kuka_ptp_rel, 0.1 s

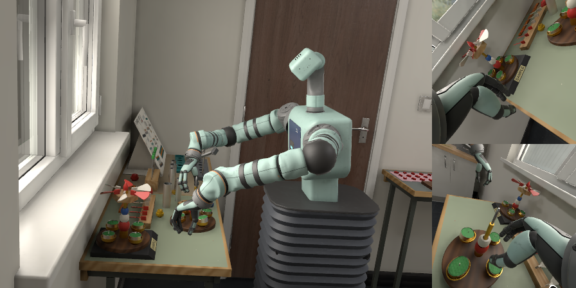R joints 61 36 -53 99 86 -65 43, 480 25 123, -23 26 -94, 69 72 3, 40, tips 12 13 105, 20 66 105, 5 65 105. L joints 61 92 -74 105 97 -33 13, 499 378 113, 0 0 -100, -91 42 0, 19, tips 13 -24 105, 20 -55 105, 5 -55 105. Torso joints 240. Base. Camera 532 1634 689, -8 -97 -23, -99 6 9

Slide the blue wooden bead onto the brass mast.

R: PTP_REL {A1 -1.74, A2 3.69, A3 1.27, A4 2.22, A5 2.84, A6 0.28, A7 -1.94}
R: GRIP(39.9)
L: PTP_REL {A1 -0.03, A2 0.02, A3 0.00, A4 -0.03, A5 0.08, A6 0.04, A7 -0.12}
L: GRIP(18.9)
